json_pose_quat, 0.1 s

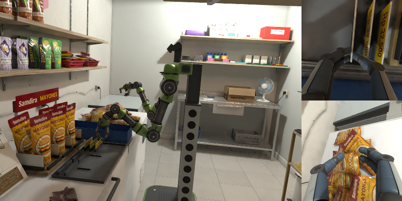R 588 -525 1103, 49 -60 -63, -87 -26 -43, 34, tips 0 -26 146, 12 25 146, -12 25 146. L 526 369 899, 0 34 -94, 100 0 0, 0, tips 0 8 144, 12 -7 146, -12 -7 146. Base. Camera 14 1954 1477, 11 -98 -17, -99 -12 6
{"right": {"position": [0.588, -0.525, 1.103], "rotation": [0.067, 0.669, -0.606, 0.425], "gripper": 0.034, "thumb": [0.000, -0.026, 0.146], "index": [0.012, 0.025, 0.146], "middle": [-0.012, 0.025, 0.146]}, "left": {"position": [0.526, 0.369, 0.899], "rotation": [0.124, -0.696, -0.697, -0.121], "gripper": 0.000, "thumb": [0.000, 0.008, 0.144], "index": [0.012, -0.007, 0.146], "middle": [-0.012, -0.007, 0.146]}, "base": [0.000, 0.000, 0.000]}

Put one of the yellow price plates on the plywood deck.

{"right": {"position": [0.588, -0.525, 1.104], "thumb": [0.000, -0.027, 0.145], "middle": [-0.012, 0.026, 0.146]}, "left": {"position": [0.526, 0.370, 0.920], "rotation": [0.124, -0.696, -0.697, -0.122], "thumb": [0.000, -0.011, 0.133], "index": [0.012, 0.009, 0.138], "middle": [-0.012, 0.009, 0.138]}}
